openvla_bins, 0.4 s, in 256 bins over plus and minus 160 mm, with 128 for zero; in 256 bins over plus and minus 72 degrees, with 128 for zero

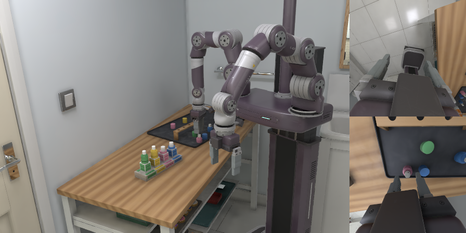R 135 75 1819, 5 94 33, 51 -30 81, 43. L 173 168 1121, 5 94 32, -58 -24 78, 94. Base. Camera 742, -5 -94 -32

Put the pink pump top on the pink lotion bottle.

130 160 138 128 128 128 116 128 128 128 128 128 128 255 128 128 128
